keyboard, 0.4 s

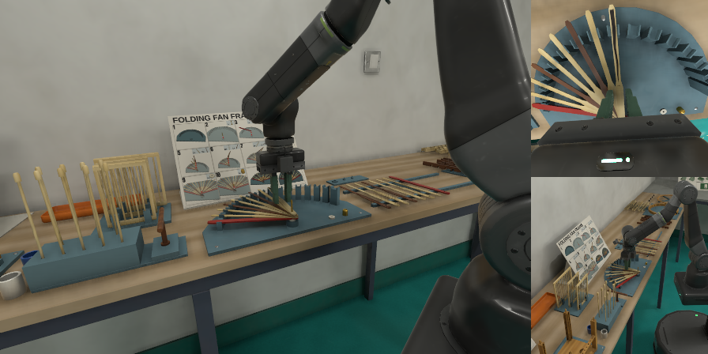R 29 222 594, 0 100 1, 96 0 27, 21. Base. Camera 266, -2 27 96, 100 6 0

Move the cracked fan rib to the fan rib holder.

> x12
